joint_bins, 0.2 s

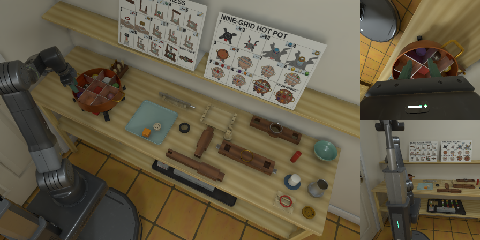R joints -41 32 87 -9 61 -86, 488 244 202, 10 -11 -99, 75 66 0, 42. Torso joints 441. Base. Camera -96 -641 1336, 48 24 -85, 44 -90 0

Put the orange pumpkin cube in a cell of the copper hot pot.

143 115 134 130 135 139 120 128 128 128 128
